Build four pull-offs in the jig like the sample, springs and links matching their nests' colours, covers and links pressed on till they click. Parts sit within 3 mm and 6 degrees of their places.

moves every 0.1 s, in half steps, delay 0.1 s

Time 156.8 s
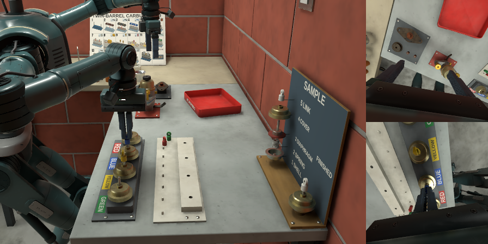C525 R462608456500600500400500496004e420560395 L469580584500600499530499405110e414537632

hold
hold
R500510500
R500518500
R500522500
R500524500
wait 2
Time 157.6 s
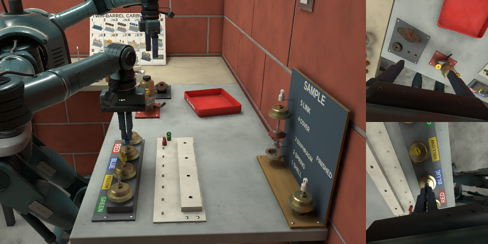C525 R462608456501600500400501496004e420559395 L469580584500600499530499405110e414537632

R500516500
R500508500
R500506500
R500502500500500500512
hold
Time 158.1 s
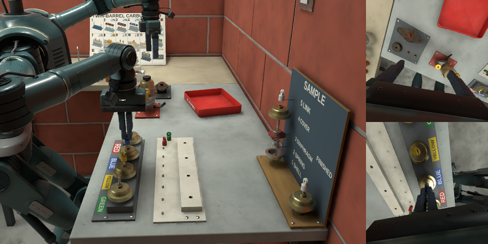C525 R462608456500600500400500496004e420560395 L469580584500600499530499405110e414538632

hold
hold
R500496500
R500482500
